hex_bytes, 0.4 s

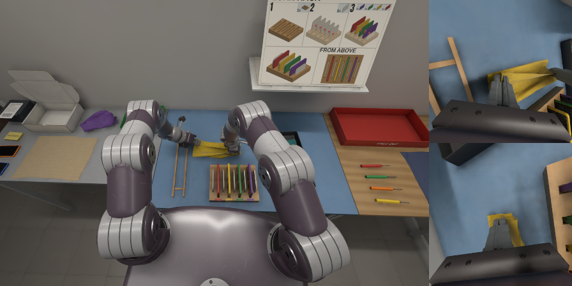R 119 838 506, 27 92 27, -4 29 -96, 2. L -90 843 541, 54 80 24, 81 -43 -40, 6. Base. Head 5 57. Camera 1678, 0 84 54, 100 0 0

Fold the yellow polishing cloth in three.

8017FE7F880C7F97EFDA28038007F5800800800C7F800800800800800
